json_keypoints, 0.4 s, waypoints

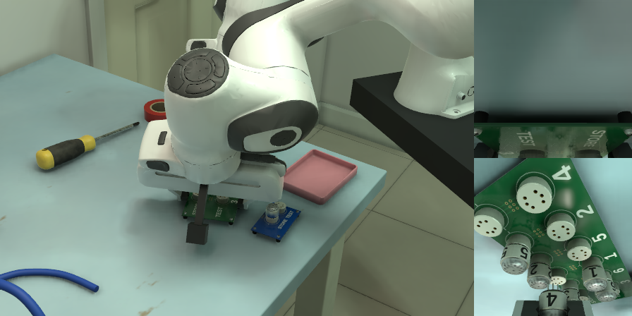R 623 -167 60, 31 15 -94, -43 90 0, 17. L 665 -87 16, -23 -36 -90, 84 -54 0, 74. Camera 980 660 595, -36 -77 -53, -92 40 4
{"right": {"points": [585.4, -185.0, 172.7, 631.0, -184.2, 60.2, 615.1, -150.5, 60.1]}, "left": {"points": [692.4, -43.2, 124.8, 704.3, -112.0, 16.4, 624.8, -61.3, 16.5]}}

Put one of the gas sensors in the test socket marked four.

{"right": {"points": [551.0, -180.3, 172.3, 588.7, -199.6, 59.6, 593.2, -179.7, 59.5]}, "left": {"points": [691.9, -43.0, 121.6, 698.3, -108.7, 13.3, 629.1, -64.7, 13.6]}}
